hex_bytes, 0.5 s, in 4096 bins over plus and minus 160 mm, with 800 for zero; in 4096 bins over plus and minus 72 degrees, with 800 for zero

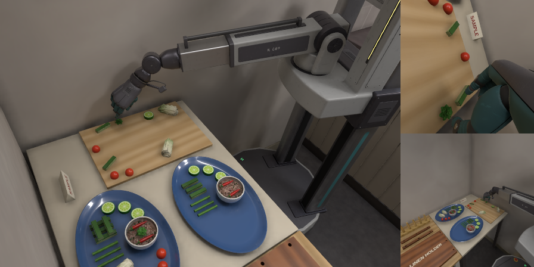R -226 792 905, -30 92 25, -54 5 -84, 23, tips 15 20 122, 15 79 123, 6 36 87, -8 31 79, -18 32 70. Base. Camera 879, 7 70 72, 100 -9 0

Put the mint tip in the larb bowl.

7978069AF80B7F5855BFA800800800801823800800800800800800800800800800800800800
